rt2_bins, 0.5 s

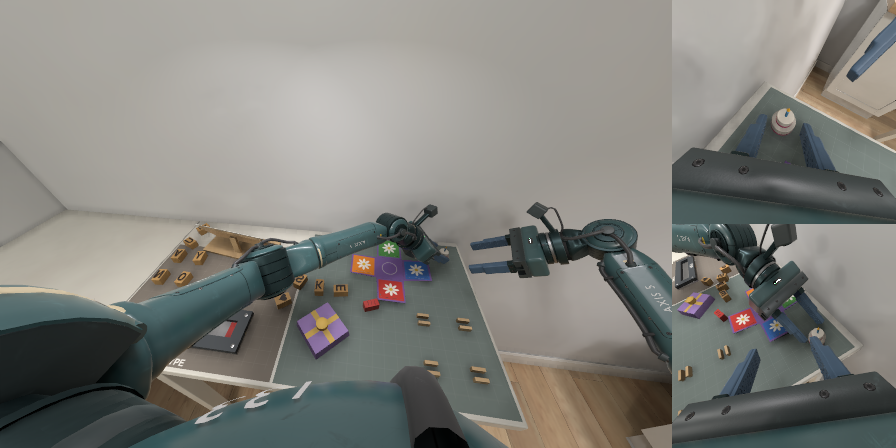R 552 -187 923, 13 77 -62, 99 -16 0, 70. L 616 -122 850, 39 -69 -61, -87 -49 0, 47. Base. Camera 110 26 1333, 72 23 -65, 30 -95 0

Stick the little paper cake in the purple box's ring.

0 128 128 128 128 128 128 93 135 115 120 128 128 128 146 128 128 128
